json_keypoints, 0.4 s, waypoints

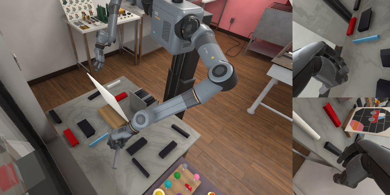R 488 -255 159, 53 -20 -82, 1 97 -23, 27, tips 17 25 123, 26 69 125, 6 69 125, -13 40 67. L 562 383 116, 16 16 -97, -87 49 -6, 14, tips 16 -32 124, 25 -62 125, 6 -63 124, -14 -42 56. Base. Camera 681 800 854, -38 -62 -69, -88 47 6
{"right": {"points": [424.3, -231.1, 257.3, 488.0, -278.5, 164.3, 488.6, -232.3, 153.2], "thumb": [16.7, 24.8, 123.4], "index": [25.5, 68.9, 124.9], "middle": [5.6, 68.6, 124.5], "ring": [-13.1, 40.4, 66.7]}, "left": {"points": [543.6, 362.9, 232.7, 547.4, 390.9, 114.8, 577.3, 374.2, 116.8], "thumb": [15.6, -31.7, 123.5], "index": [24.9, -62.2, 125.0], "middle": [5.6, -62.7, 124.1], "ring": [-13.5, -42.5, 56.4]}, "base": [0.0, 0.0, 0.000]}

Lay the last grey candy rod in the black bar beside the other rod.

{"right": {"points": [424.9, -231.0, 257.1, 488.6, -278.7, 164.1, 489.2, -232.0, 152.9], "thumb": [16.8, 24.5, 123.5], "index": [25.0, 69.1, 124.9], "middle": [5.6, 68.9, 124.6]}, "left": {"points": [544.6, 364.0, 232.6, 554.2, 388.1, 115.0, 572.1, 378.2, 116.2], "thumb": [20.2, -61.8, 110.7], "index": [23.9, -45.8, 118.8], "middle": [5.6, -49.8, 118.2], "ring": [-13.4, -42.5, 56.3]}, "base": [-11.4, 0.0, 0.000]}
